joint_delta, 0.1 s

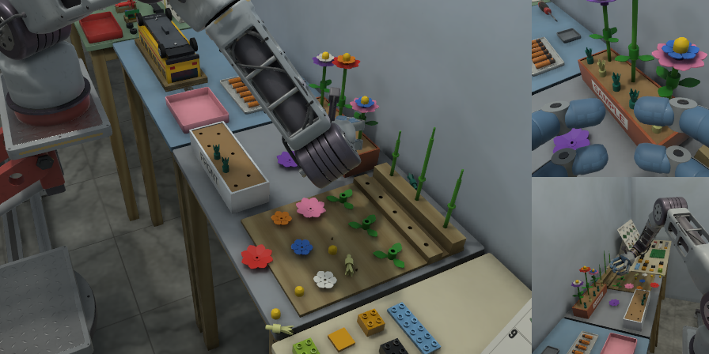R joints 59 59 76 55 89 -50, 760 -388 149, 50 76 -42, 83 -55 -1, 18, tips 18 -17 131, 18 17 131, -18 17 130, -18 -17 130. Torso joints 408. Base. Camera 282 -1105 734, 33 69 -64, 90 -43 0

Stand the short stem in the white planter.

R494476542641356552501t500500500i500500500m500501500r500500500
